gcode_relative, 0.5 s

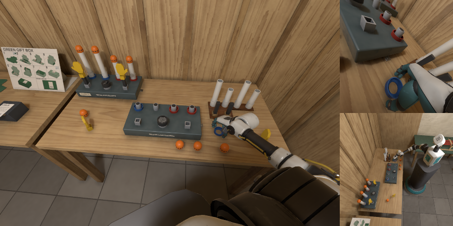R 382 -506 16, 0 0 -100, 100 0 0, 71, tips 15 4 124, 24 89 125, 7 89 126, -10 40 66, -22 39 60. Base. Head -25 48. Camera 64 -39 721, 60 -28 -75, -42 -91 0

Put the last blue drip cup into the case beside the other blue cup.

G91 G1 X0.0 Y0.0 Z0.0 A0.0 B0.0 C0.0 S51.5
M100 (thumb) 0.0 10.4 0.0
M100 (index) 0.0 -9.9 0.0
M100 (middle) 0.0 -9.7 -0.8
